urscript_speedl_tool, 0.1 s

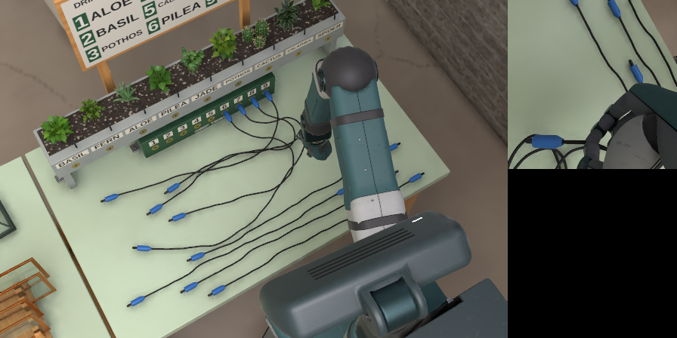R 113 1600 809, -47 75 47, 59 66 -46, 0, tips 18 41 105, 19 50 108, 7 45 63. Base. Camera 1684, -1 91 42, 100 1 0

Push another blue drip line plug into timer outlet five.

speedl(in_tool([0.109, 0.104, 0.055, -0.18, 0.30, 0.48]), a=5)
rq_move(255)
set_thumb([0.000, 0.000, 0.000])
set_index([0.000, 0.000, 0.000])
set_middle([0.000, 0.000, 0.000])
set_base([0.000, 0.000, 0.00])
